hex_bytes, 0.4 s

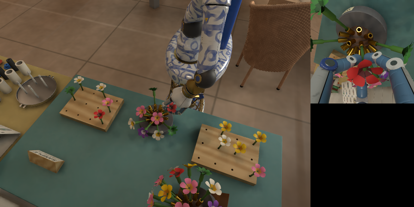R 52 711 495, -44 89 12, -25 1 -97, 8, tips 0 -10 145, 11 6 146, -12 7 145. Base. Camera 867, -1 81 59, 100 1 0

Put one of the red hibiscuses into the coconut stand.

8017EE89F800800800FFF8007F280083880881D7B87F5824800800800
